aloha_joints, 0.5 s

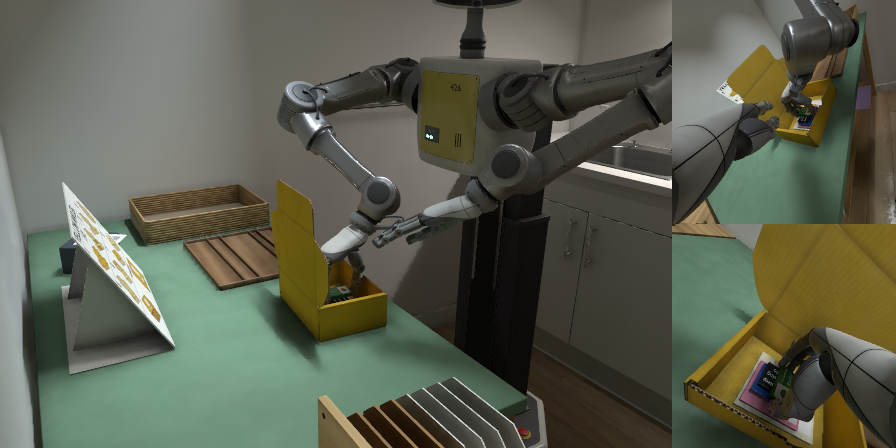R joints 89 8 -109 102 45 -79 133, 527 157 853, 0 -1 -100, 100 -7 0, 50, tips 13 17 134, 25 83 135, 7 83 135, -11 83 131. L joints 45 110 -83 143 41 -12 33, 423 346 977, 8 -6 -99, -70 71 -10, 40, tips 30 -104 101, 29 -155 105, 5 -166 110, -19 -156 105. Torso joints 755. Base. Camera 1070 1127 1396, -46 -83 -33, -88 48 0
[0.789, 1.912, -1.456, 2.504, 0.717, -0.204, 0.571, 0.39, 0.030, -0.104, 0.101, 0.029, -0.155, 0.105, 0.005, -0.166, 0.110, -0.019, -0.156, 0.105, 1.549, 0.138, -1.900, 1.784, 0.779, -1.384, 2.314, 0.48, 0.013, 0.017, 0.134, 0.025, 0.083, 0.135, 0.007, 0.083, 0.135, -0.011, 0.083, 0.131, 0.755, 0.000, 0.000, 0.000]

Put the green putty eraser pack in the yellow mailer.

[0.790, 1.913, -1.456, 2.504, 0.723, -0.204, 0.566, 0.38, 0.030, -0.104, 0.101, 0.029, -0.155, 0.105, 0.005, -0.166, 0.111, -0.019, -0.156, 0.105, 1.546, 0.134, -1.905, 1.777, 0.776, -1.380, 2.318, 0.34, 0.012, 0.038, 0.130, 0.024, 0.072, 0.134, 0.006, 0.076, 0.133, -0.011, 0.081, 0.131, 0.755, 0.000, 0.000, 0.000]
